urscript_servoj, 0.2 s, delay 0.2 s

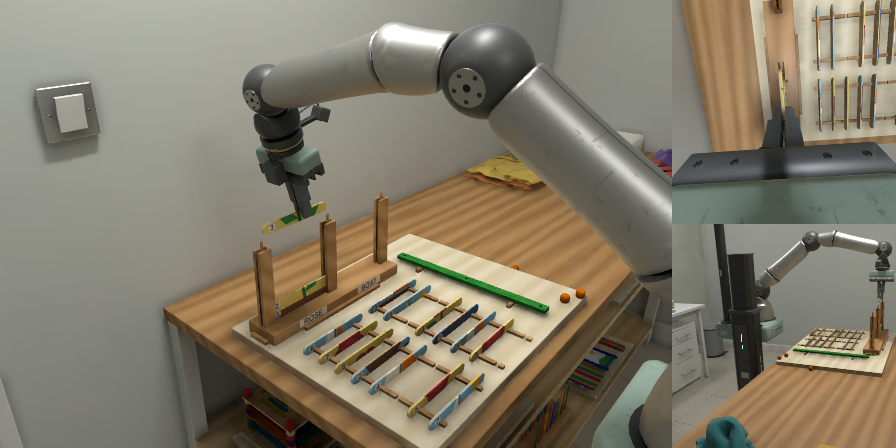R joints 72 45 -19 62 -3 76 -86, 77 -639 233, -28 0 -96, -2 100 0, 3. Torso joints 486. Base. Camera 667 26 593, -65 -64 -40, -70 72 -2
servoj([1.2489, 0.7777, -0.3265, 1.0817, -0.0535, 1.3297, -1.4924])
rq_move(249)
set_torso([0.486])
set_base([0.000, 0.000, 0.0000])

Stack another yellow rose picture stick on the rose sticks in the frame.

servoj([1.2464, 0.7921, -0.3239, 1.1219, -0.0525, 1.2766, -1.4826])
rq_move(255)
